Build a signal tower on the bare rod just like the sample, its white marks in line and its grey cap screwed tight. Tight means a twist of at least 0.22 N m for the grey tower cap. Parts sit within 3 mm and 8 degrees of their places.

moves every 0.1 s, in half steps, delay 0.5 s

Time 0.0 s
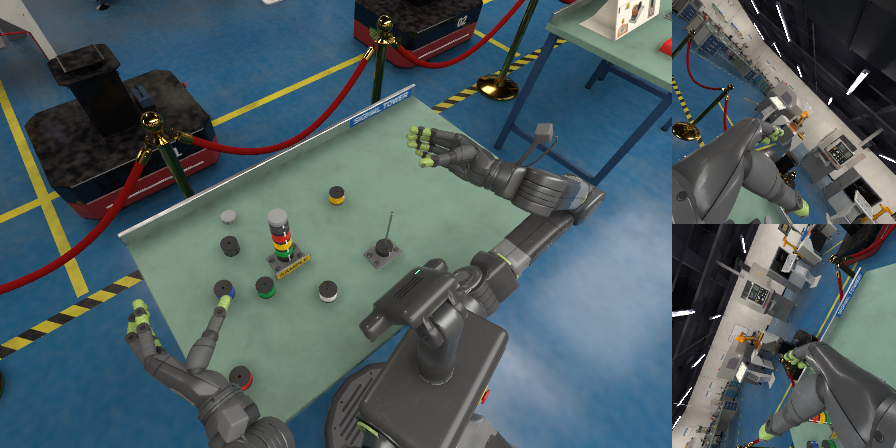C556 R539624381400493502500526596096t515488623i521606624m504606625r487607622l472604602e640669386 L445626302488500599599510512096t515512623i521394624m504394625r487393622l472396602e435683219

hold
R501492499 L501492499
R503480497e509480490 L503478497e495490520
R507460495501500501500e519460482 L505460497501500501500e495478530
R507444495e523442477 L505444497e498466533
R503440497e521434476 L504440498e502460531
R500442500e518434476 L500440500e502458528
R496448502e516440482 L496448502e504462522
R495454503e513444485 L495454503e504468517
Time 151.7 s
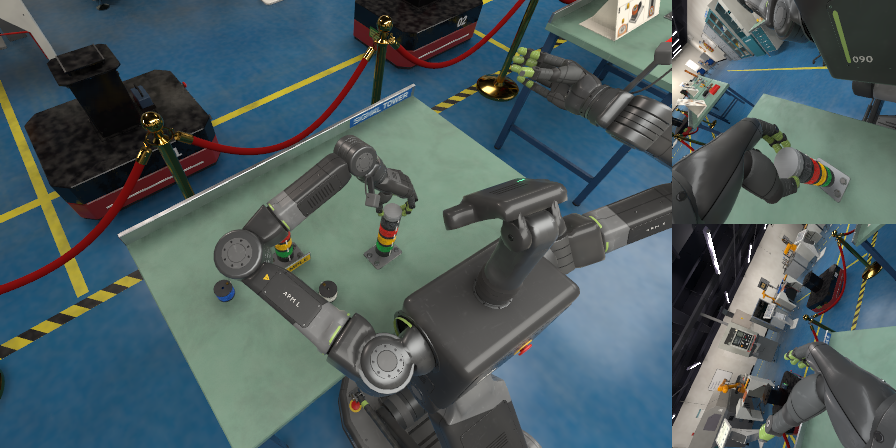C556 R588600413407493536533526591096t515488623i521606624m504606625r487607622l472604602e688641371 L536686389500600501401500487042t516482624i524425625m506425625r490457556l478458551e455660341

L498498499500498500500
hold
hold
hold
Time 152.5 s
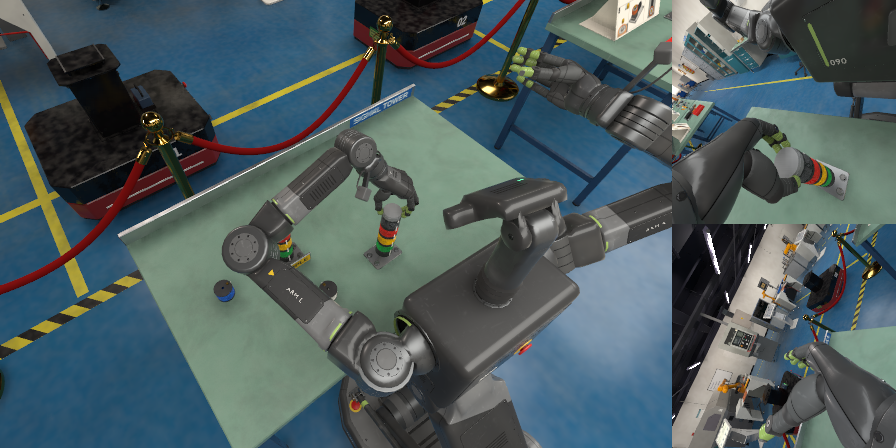C556 R588601413407493536533527591096t515488623i521606624m504606625r487607622l472604602e688641371 L536686389500600501400500503042t516482624i524425625m506425625r490457556l478458551e457662344

L498498499500528500500
L499498497500522500500t494467490m500515496
L498498499500496500500
hold
hold
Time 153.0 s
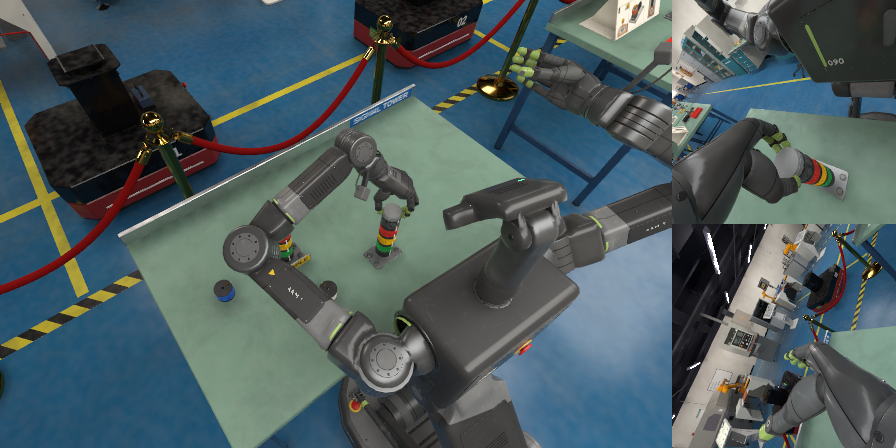C556 R588601413407493536533527591096t515488623i521606624m504606625r487607622l472604602e688641371 L536686389500600500400500509042t517482624i524425625m506425625r490457556l478458551e458663345

hold
hold
Lt496476494i499512498m500511497
Lt498493499i500503499m500503499
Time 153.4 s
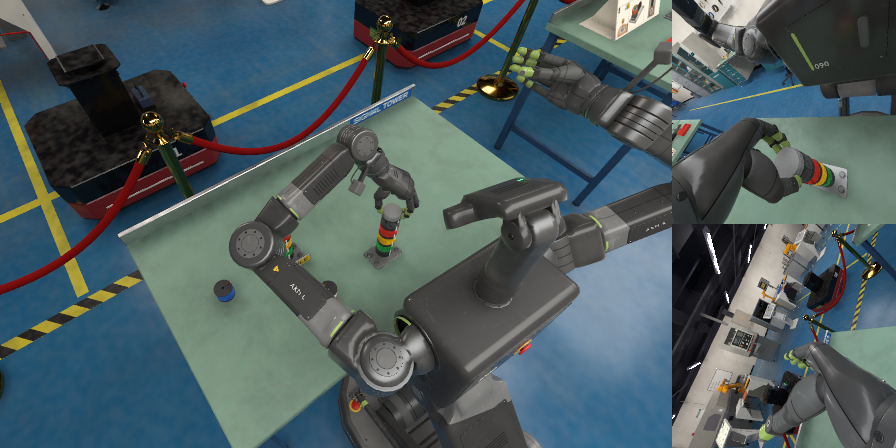C556 R588601414407493536533527591096t515488623i521606624m504606625r487607622l472604602e688641371 L536686389500600500402500519042t518482624i524425625m506426625r490457556l478458551e460664347

Lt500501500i500499500m500499500
Lt500501500i500499500m500499500
Lt499501500i500498500m500498500
L496496499t499501500i500498500m500498500
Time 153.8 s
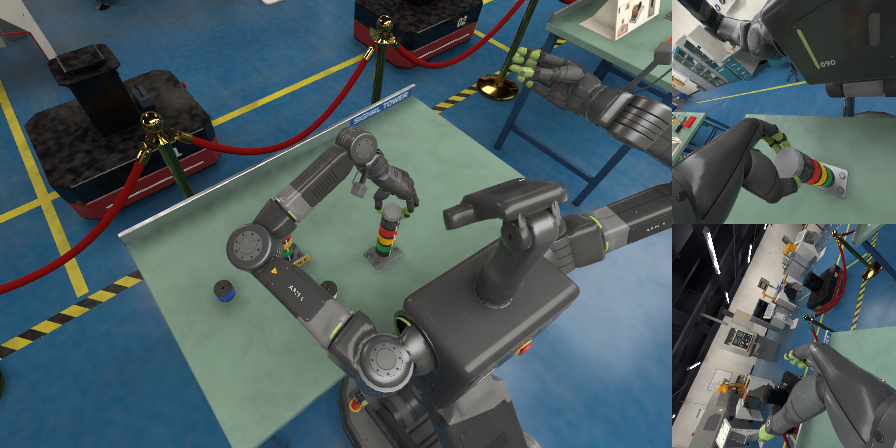C556 R588601413407493536533527591096t515488623i521606624m504606625r487607622l472604602e688641371 L536686389500600500401500514042t516482624i524425625m506425625r490457556l478458551e459664347

L496480499t498506500i500494500m500494500r500501502l500501501
L498462499500498500500t498511500i500490500m500490500r500502504l500501504
L497446497500490500500t499510500i500490500m500489500r500503505l501502506
L491440494500480500500t499506500m501493500r500501506l500500504
L478440489500470500500l500500503e482458469
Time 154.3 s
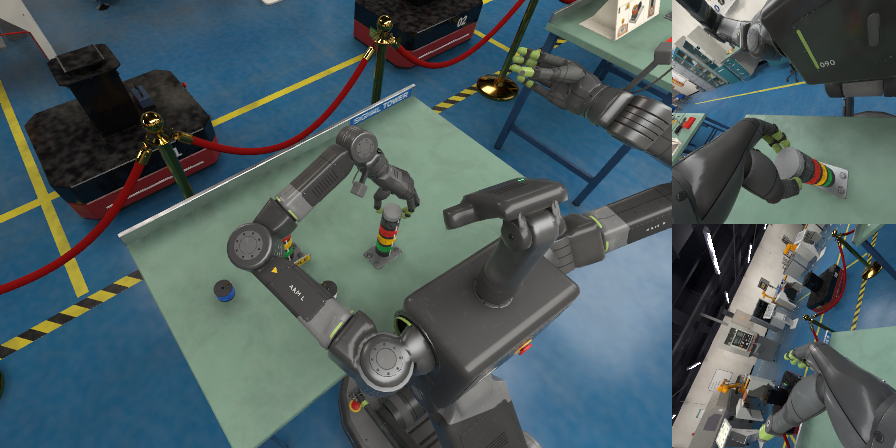C556 R588601413407493536533527591096t515488623i521606624m504606625r487607622l472604602e688641371 L536686389500600501401500515048t517485625i524423625m506423626r490457556l478458551e459664347

L467448485500464500500r500499503e473458455
L454462480500458500500t500499500r500500502l500500502
L449474476500458500500r500500502
L444486473500456500500l501500501
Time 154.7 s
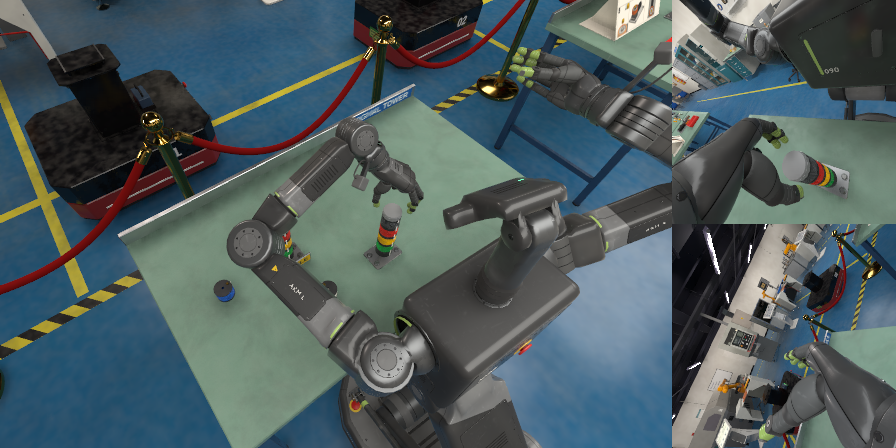C556 R588601414407493536533527591096t515488623i521606624m504606625r487607622l472604602e688641371 L536679389500600500401500511069t516495625i524412626m506412626r490460561l478460555e460661347

L444492473500458500500l501501501
L443494475500458500500r500501501
L445494476500460500500
L448492475498464499500
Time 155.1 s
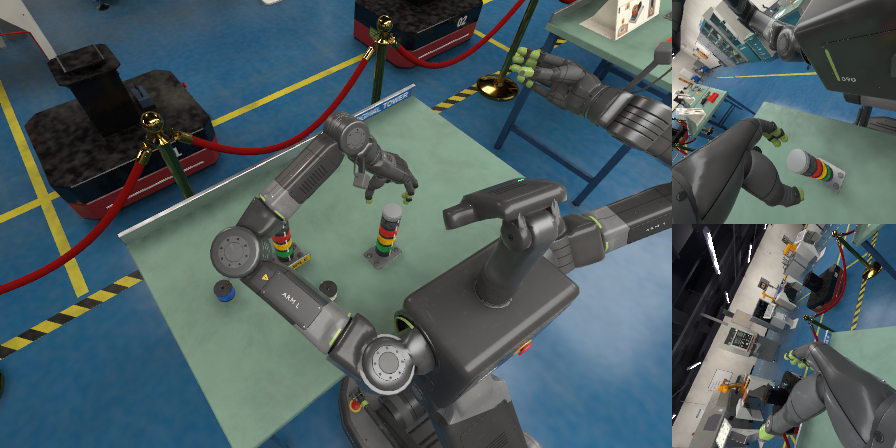C556 R588600413407493536533526591096t515488623i521606624m504606625r487607622l472604602e688641371 L529670386500600500401500487071t515496625i524411626m507410626r490459565l478460558e455653339

L453494477498470499500
L460496482500476500500e485498451
L468496487500482500500e490494460
L480498492
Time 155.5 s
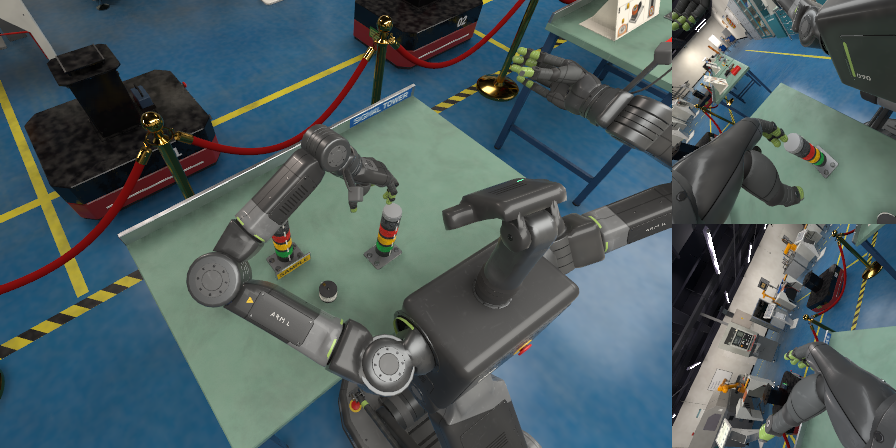C556 R588601413407493536533526591096t515488623i521606624m504606625r487607622l472604602e688641372 L519668381500600500408500460070t515496625i524411626m507410626r490460566l479461559e447652326

hold
hold
hold
hold
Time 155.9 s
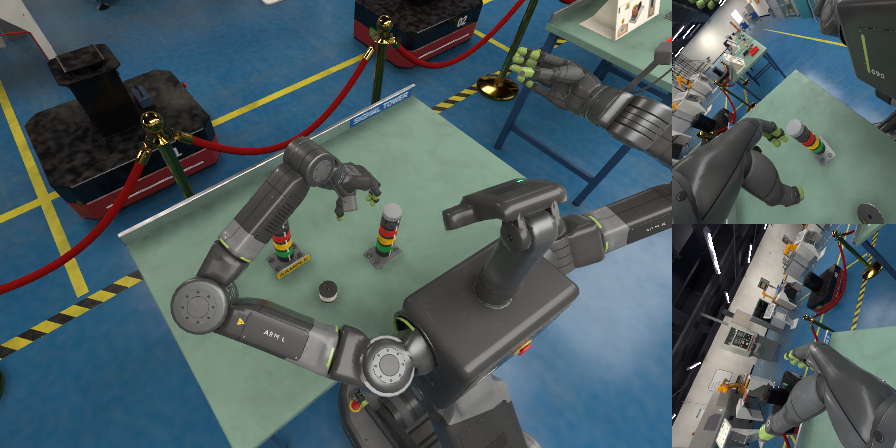C556 R588600413407493536533526591096t515488623i521606624m504606625r487607622l472604602e688641372 L511668377500600500418500443070t515496625i524411626m507410626r490460566l479461559e443653314

hold
hold
hold
hold
